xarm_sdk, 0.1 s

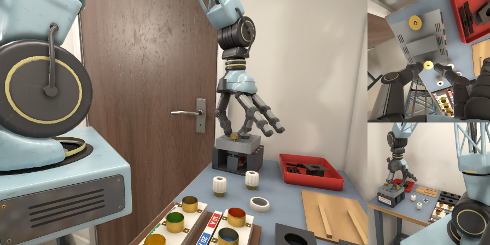R 550 36 140, 1 -4 -100, 12 -99 4, 25, tips 0 -25 176, 30 125 157, 0 23 178, -30 124 157. Camera 88 -397 264, 53 83 -17, 84 -54 0
arm.set_servo_cartesian([550.2, 35.9, 140.2, 177.9, -0.1, 6.7])
arm.set_gripper_position(137)
arm.move_thumb(0.0, -25.2, 175.8)
arm.move_index(30.3, 124.7, 156.9)
arm.move_middle(0.0, 22.7, 178.2)
arm.move_ring(-30.3, 124.4, 157.2)

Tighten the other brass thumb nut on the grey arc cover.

arm.set_servo_cartesian([550.2, 36.0, 142.2, 178.1, 0.0, 27.6])
arm.set_gripper_position(136)
arm.move_thumb(0.0, -25.4, 175.5)
arm.move_index(30.3, 124.3, 157.4)
arm.move_middle(0.0, 23.0, 177.6)
arm.move_ring(-30.3, 124.3, 157.4)
